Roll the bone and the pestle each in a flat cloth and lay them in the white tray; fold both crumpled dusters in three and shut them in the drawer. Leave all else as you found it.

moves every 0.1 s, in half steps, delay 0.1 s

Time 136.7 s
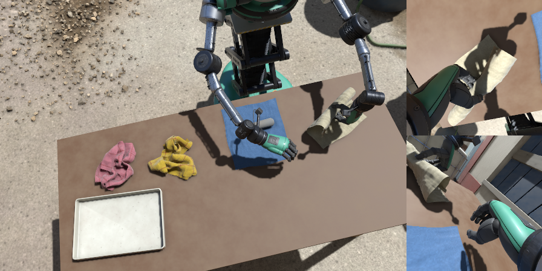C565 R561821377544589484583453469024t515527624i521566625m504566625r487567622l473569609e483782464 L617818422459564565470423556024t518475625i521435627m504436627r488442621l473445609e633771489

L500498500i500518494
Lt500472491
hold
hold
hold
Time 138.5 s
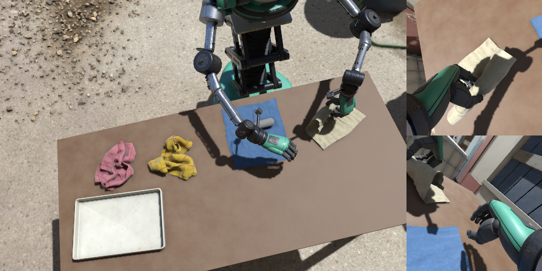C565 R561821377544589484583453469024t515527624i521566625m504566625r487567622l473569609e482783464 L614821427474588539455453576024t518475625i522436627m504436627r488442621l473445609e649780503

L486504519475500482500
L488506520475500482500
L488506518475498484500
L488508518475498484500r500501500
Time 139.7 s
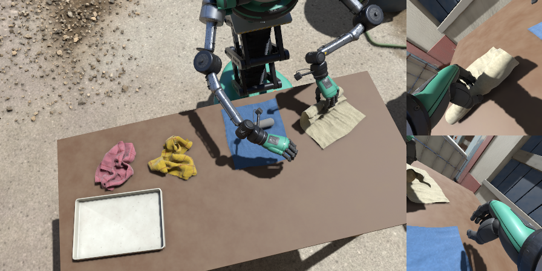C565 R561821377544589484583453469024t515527624i521566625m504566625r487567622l473569609e482783464 L608827436510599486448517583024t518475625i521436627m504436627r487442621l473445609e657786516

L488510520475498482500
L488512520475498482500
L486512517473498482500r501501500
L486512517475500482500
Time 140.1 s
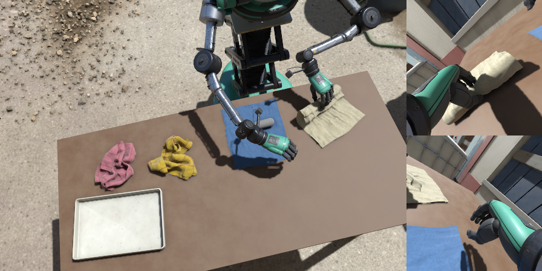C565 R561821377544589484583453469024t515527624i521566625m504566625r487567622l473569609e483782464 L605828439523592469451538578024t518475625i521436627m504437627r487441621l473445609e656789518

L488512518477500483500t500472491
L490512516481498486500
L491510512484498490500
L494506509489500494500
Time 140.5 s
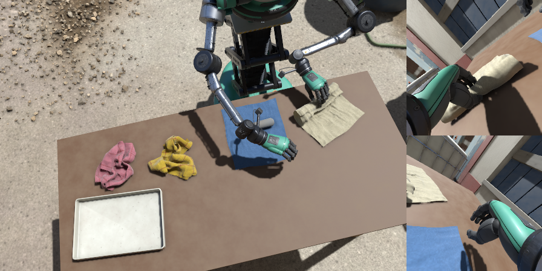C565 R561821377544589484583453469024t515527624i521566625m504566625r487567622l473569609e483783464 L604831441533584456455555571024t517475625i521436627m504437627r488438622l473445609e653793518

L494504509
L494504507
L495504505
L497504503
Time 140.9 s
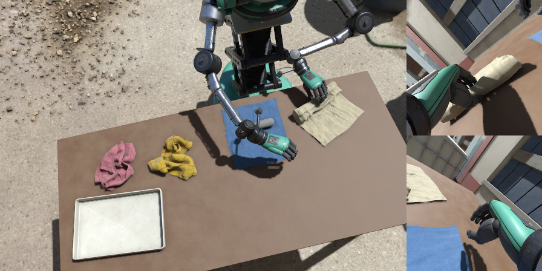C565 R561821377544589484583453469024t515527624i521566625m504566625r487567622l473569609e483782464 L603831443535581453457558569023t517475625i521436627m504437627r488438622l473444610e652795519

Lt501471491i499518494
hold
hold
L500502502t501474492i500515495m500508496r500502499l499498500
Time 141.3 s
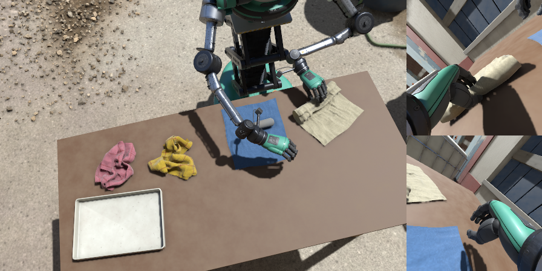C565 R561821377544589484583453469024t515527624i521566625m504566625r487567622l473569609e483783464 L602831443535581453457558569023t517475625i520436627m504437627r488437622l473444610e652795519

Lt499489497i501503498m500498499r500494500l498488501
L500500502t499506499i501490499m500491499r500488500l498481501e501496494
L500496500t498512499i500490499m500487499r500484499l500480500
L500494500t499515500i500485499m500486499r500487499
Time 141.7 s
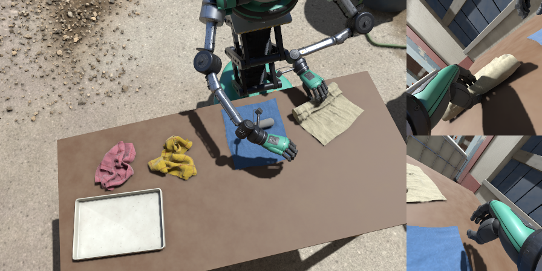C565 R561821377544589484583453469024t515527624i521566625m504566625r487567622l473569609e482783464 L602831443534581453457558569029t516475624i521430626m504431626r488429622l471429611e652795518

L500494500t499514500i500491499l501491498
L500496500t499512500i500496500m500496500r500498500l501495499
L500496500t499512500
hold
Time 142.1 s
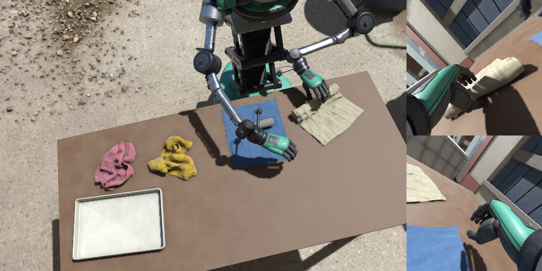C565 R561821377544589484583453469024t515527624i521566625m504566625r487567622l473569609e482783464 L602830443534581453457558569051t515486624i521419625m504419625r488419621l472417609e652794518

L500498500
L500498502t500507500
L500498502
L500496500t500504500
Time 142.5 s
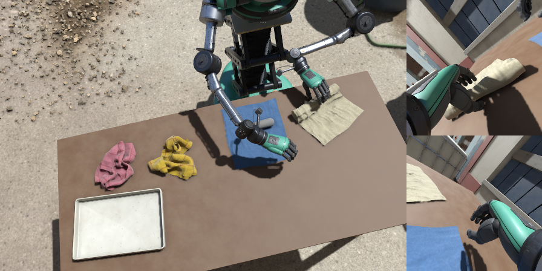C565 R561821377544589484583453469024t515527624i521566625m504566625r487567622l473569609e482783464 L602829443534581453457558569055t515490624i521420626m504419625r488419621l473417609e652794518

hold
L500496500t501501501
L502496500t501499501
Lt501497501
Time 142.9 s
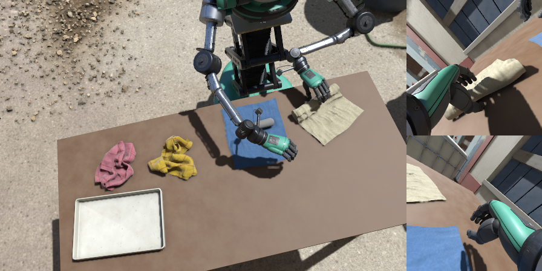C565 R561821377544589484583453469024t515527624i521566625m504566625r487567622l473569609e482783464 L602829443534582453457558569058t515492624i521420626m504419625r488419621l473417609e652794518

L500498500t500495500
hold
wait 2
R504496501502502502500t500494500i500506500m500506500r500506500l500506500 L500492500502500502500t500499500
R509494504501502504500 L500484500503500505500
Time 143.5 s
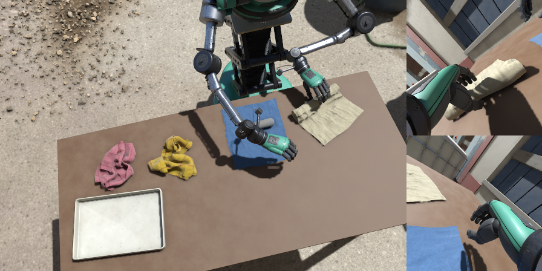C565 R561821377544589484583453469024t515527624i521566625m504566625r487567622l473569609e482783464 L602828443534581453457558569053t515488625i521420626m504419625r488419621l473417609e652794518

R517488508504504509500 L502468498509502508500
R524486511505506513500 L507456497514502511500
R534484513507510516500e499466487 L513448495517504516500
R541486519506510518500 L522452494519504516500
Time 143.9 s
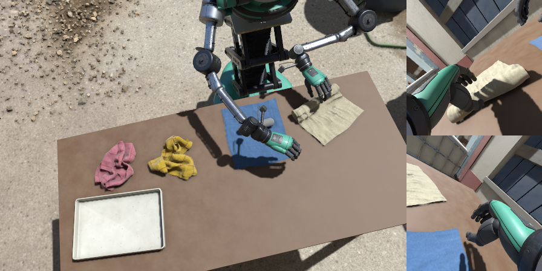C565 R564819378538591485585459466035t515522624i521572625m504572625r487572622l473575609e482780463 L603823443530586458454552573052t515487625i521420626m504419625r488419621l473417609e654792518

R550488525508510518500 L537466490521504515500e535460518
R557492529508510518500 L548482488521506515500e537460526
R563494532509510516500 L559492484520506512500e538462533
R564498534509508516500 L563502485518504512500e534466534
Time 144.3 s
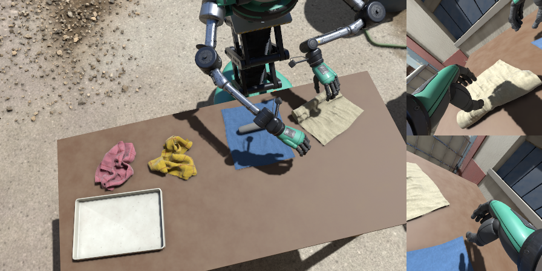C565 R573817383526596488586472458036t515521624i521572625m504572626r487572622l473575609e485773460 L608816441518593470452536580052t515487625i521420626m504419625r488419621l473417609e661784521

R564496534509508516500 L565502481518504510500
R564496534509508516500 L563502481518506510500
R564498534509510514500 L565502481518506510500
R566498535507510514500 L565504483518504510500
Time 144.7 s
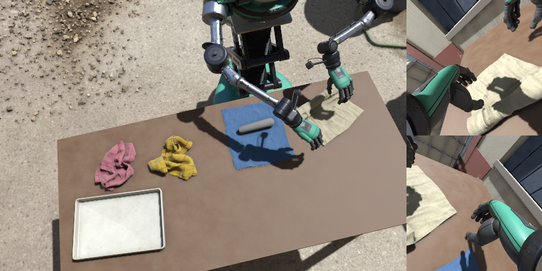C565 R585817389514599493586484451036t515521624i521572625m504572626r487572622l473575609e494768458 L621817438510598482453521586052t515487625i521420626m504419625r488419621l473417609e667778528

R565500532507508514500 L563506483518504510500
R561504531507506514500 L559508482518504510500
R554516526506506511500 L554516479515504507500
R548528523504504509500 L544526477509502506500
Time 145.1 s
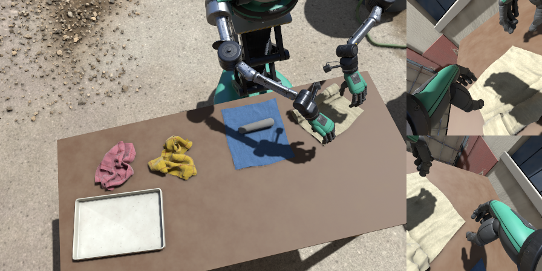C565 R598817396504600498584496446036t515521624i521572625m504572626r487572622l473575609e507765458 L633818435503600495455506589052t515487625i521420626m504419625r488419621l473417609e669774531

R537538516 L531534478505502503500
R528538510502502502500 L520536482
R518530504 L513528486
R512518503 L506518491
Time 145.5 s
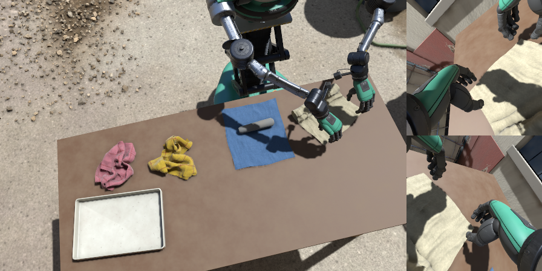C565 R606824400500600501583501444036t515521624i521572625m504572626r487572622l473575609e518766461 L640824431499600500456499590052t515487625i521420626m504419625r488419621l473417609e669775530

R504510501 L503508497
hold
hold
hold
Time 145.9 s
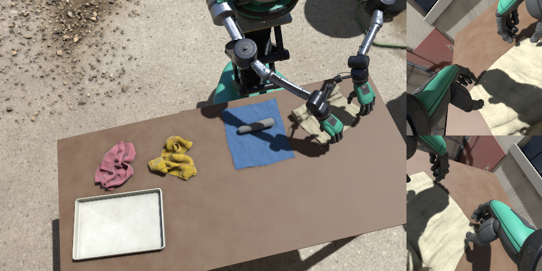C565 R607827400500600501583501444036t515521624i521572625m504572626r487572622l473575609e521768463 L641827430500600500456500590052t515487625i521420626m504419625r488419621l473417609e668776530

R500502500 L500502500t500495500i500505500m500505500r500505500l500505500
R500504502 L500504500
R500510502 L500510500t500495500i500505500m500505500r500505500l500505500
R500514502 L500512498t500495500i500504500m500504500r500504500l500504500
R500516502 L498514498t500497499m500501499
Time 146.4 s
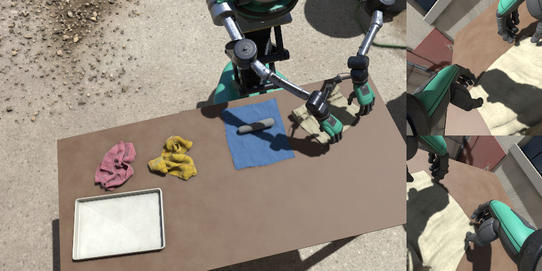C565 R607829400499600501583501444036t515521624i521572625m504572626r487572622l473575609e520768463 L641828430500600500456500590042t515482625i521425626m504425625r488425622l473422609e668776530

R499516504e498500500 L498514498t500489498i500507499m500504499
R499516504 L498514498t500498500i500502500m500501500
R497516503 L500512498t500494499i500504499m500502500
R500512502 L500510498t500504501i500497501m500500501
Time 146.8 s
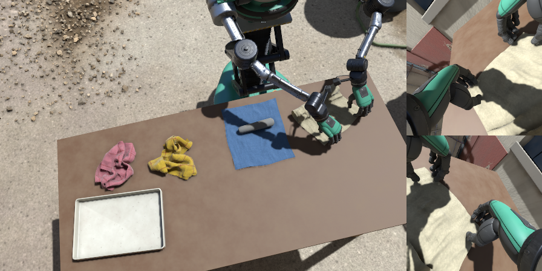C565 R607832401500600501583501444036t515521624i521572625m504572626r487572622l473575609e521769463 L641831429500600500456500590031t515475624i521430625m504428625r488427622l473425609e667778529

R500510502 L498508498i500497500
L498504500
hold
hold
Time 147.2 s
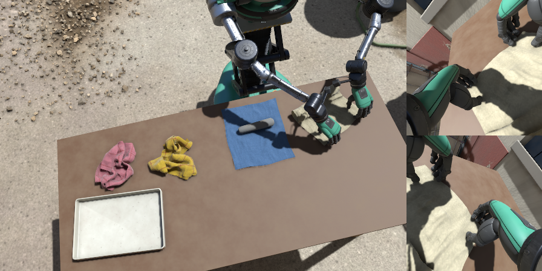C565 R607834401500600501583501444036t515521624i521572625m504572626r487572622l473575609e521770463 L641833429500600500456500590035t515478625i521428625m504428626r488427622l473425609e667778529

hold
R500500500 L500500500
R500502500 L500502500
R500504500 L500504500
R500506502 L500506500
R500506502 L500506500
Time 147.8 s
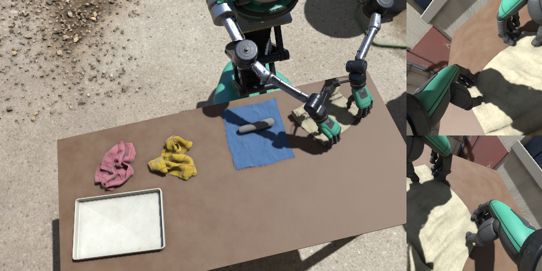C565 R607834401500600501583501444036t515521624i521572625m504572626r487572622l473575609e521770463 L641833429500600500456500590035t515478625i521427625m504428626r488427622l473425609e667778529

R498506500 L500506502
R500504498 L500506502m500499500
R500504500
R500506500
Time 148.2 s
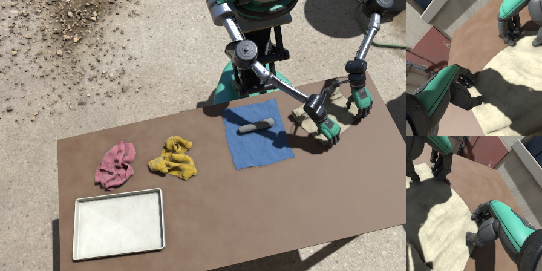C565 R607835401500600501583501444035t515521624i521572625m504572625r487572622l473575609e521771464 L641834429500600499456501590035t515478625i521427625m504428625r488427622l473425609e667779529

R498508500m500501500
Lt499501500
R498506500 L500506500i500501500
hold
Ri500500501
Rm500501501
Lt500501500
hold
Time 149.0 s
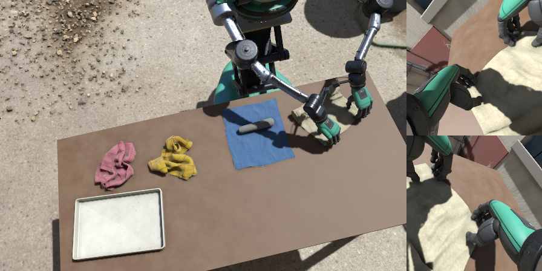C565 R607835401500600500583500444036t515521624i521572626m504572625r487572622l473575609e521771464 L641834429500600499456501590035t515478624i521428625m504428625r488427622l473425609e667779529

Rt500502500i500496500m500498500r500496500l500498500 Lt500498500i500502500m500502500r500503500l500502500
Rt500505500i500494500m500495500r500494500l500496500 L500506502t500495500i500504500m500505500r500505500l500505500
R496506501i500493500m500495500r500494500 L499506504i500504500r500505500
R495508503t500504500i500493499m500495500r500494500l500496500 L499506506t500495500i500504500m500505500r500505500l500505500
R493508503t500504500i500493499m500495500r500494500l500495500 Lt500495500i500504500m500505500r500505500l500505500
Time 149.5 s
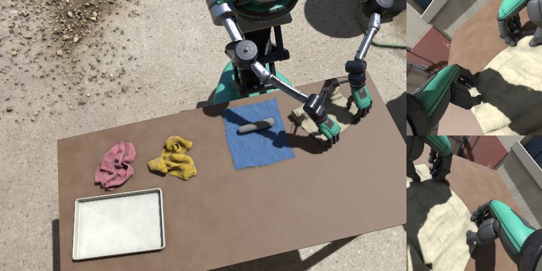C565 R607835401500600500583500444027t515526624i521567626m504567625r487566622l473571609e521771464 L641834429500600499456501590029t515475624i521431625m504432625r488432622l473429609e667779529

R494506501i500493499m500495500r500494500 L499506504t500495500i500505500m500505500r500505500l500505500
R494506501t500504500i500495500m500495500r500494500l500495500 L499506504t500495500i500505500m500505500r500505500l500505500
R494506501500500502500t500504500i500495500m500495500r500494500l500495500 L499506504t500495500i500505500m500505500r500505500l500505500
R494506501t500504500i500495500m500495500r500494500l500494500 L499506506t500495500i500506500m500505500r500505500l500505500
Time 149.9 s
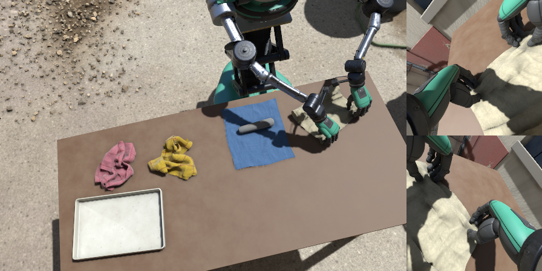C565 R607835402500600500583500444016t515530624i521561625m504561625r487559622l472565610e520771463 L641834430500600499456501590019t515470625i522435626m504438625r488438622l473436609e667779529

R492508500t500504500i500494500m500495500r500494499l500494500 Lt500494500i499506500m500505500r500505500l500505500
Rt500504500i500494500m500495500r500494499l500494500 L501508506t500494500i499507500m500505500r500505500l500505500
R492508500t500504500i500493499m500495500r500494500l500494500 L501508506t500494500i499507500m500505500r500505500l500505500
R492508500t500504500i500491499m500495500r500495500l500494500 L501508506t500494500i500508499m500505500r500505500l500505500
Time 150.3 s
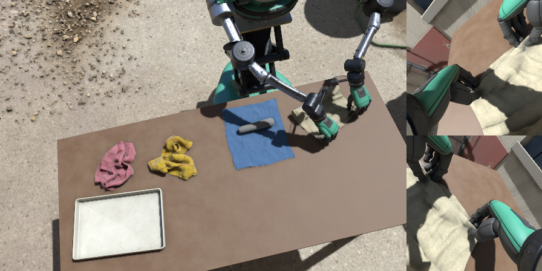C565 R606835402500600500583500444007t515534624i522557627m504555625r487551621l472558610e518771463 L640834430500600499456501590007t515464625i521439627m504444625r488445622l473442609e667779530

R492508500t500505500i499492498m500495500l500494500 L501508506t500494500i500503499m500505500r500505500l500505500
R492506498t500505500i499497499m500495500l500494500 L501508506t500493500m500506500r500505500l500505500
R492506498t500505500m500495500 Lt500493499m500506500r500505500l500505500
Rt500506500 L501506504i499504499m500502499
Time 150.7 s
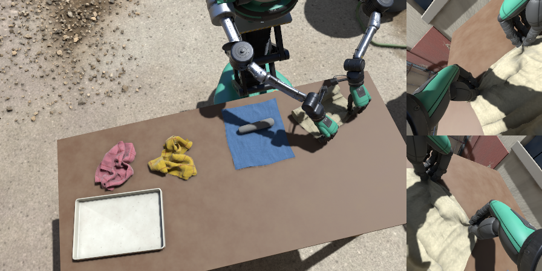C565 R606835403500600500583500444000t515538625i521553626m504550626r487547621l472550610e517771462 L640834431500600499456501590000t516460626i522441626m504449626r488451622l473448609e667779530

R495508497t500507499m500499499 Lt501484494i499512497m500506497
Rt500508498i500496499m500497499 Lt502473489i499517495m501509496
R495508497t502519492i499489496m501493496 Lt503466484i498520492m501511495
Rt503529486i498484493m501490495
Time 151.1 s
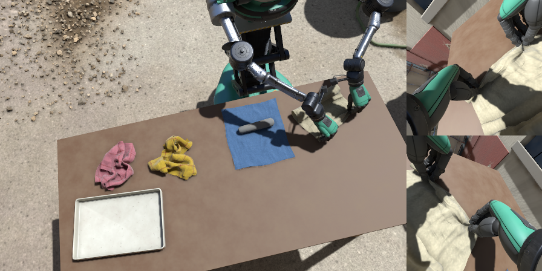C565 R605835403500600500583500444000t515539626i521553626m504550626r487547621l472549610e517771462 L640834431500600499456501590000t517458626i522445626m504452626r488453622l473451609e667779530

Rt503533484i498483492m501489494 L504508501
hold
Rt504531485
hold
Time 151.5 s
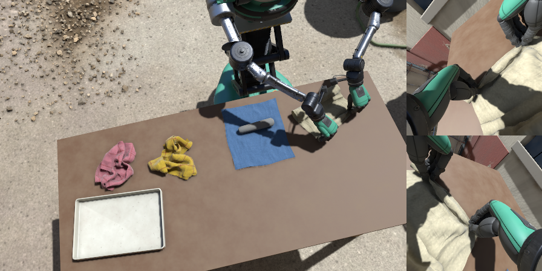C565 R605835403500600500583500444000t515542624i523552626m503548625r487547621l472549610e517771462 L639834431500600499457501590000t515457625i518444626m502452626r488453622l473451609e667779530

hold
hold
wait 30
R497504495 L506506501
R497500493 L506502499
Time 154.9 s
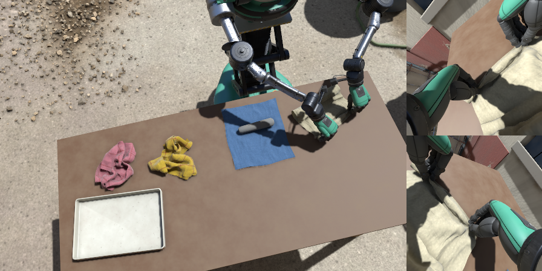C565 R605835403500600500583500444000t515542624i523552626m503548625r487547621l472549610e517771462 L639834431499600499457501590000t515457625i518444626m502453626r488453622l473451609e667779530

R498496491500504500500 L507498495502502498500
R500490492500506500500 L506494493
R500486492500506500500 L505490487502506498500
R498486491500508502500 L503488484502508500500
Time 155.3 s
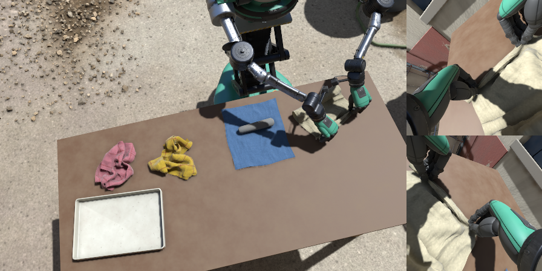C565 R606834402500600500581500442000t516545624i524553626m502548625r487547621l472549610e517771462 L640833430500600500458500591000t515457625i518444626m502452626r488453622l473451609e667778530

R495492493500512500500 L504490480500510500500
R495496493498512500500 L505494478500512500500
R493498492498512500500 L505498477500514500500
R495500493500514500500 L503498476500514500500
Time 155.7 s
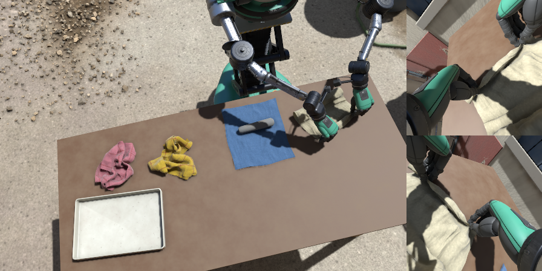C565 R605833400500600500577500436000t516546623i524553626m503547625r487547621l472549610e517769462 L641832426500600501465499594000t515457625i518444626m502452626r488453622l473451609e667778527

R495500493500514500500 L503500476500514500500
R495498495500514500500t503525487 L505500477500514500500
R493498494500514500500m502492496 L505498477498514500500
R493498492500514500500 L503498476498514500500
